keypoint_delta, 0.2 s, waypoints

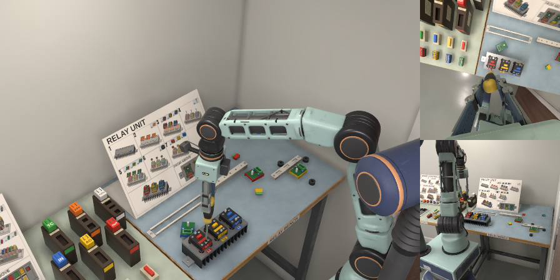R 36 1110 1018, -1 100 0, 28 1 96, 31. Base. Camera 1382, 2 65 76, 100 -4 0

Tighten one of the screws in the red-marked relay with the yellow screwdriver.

R498502500486500517514500481
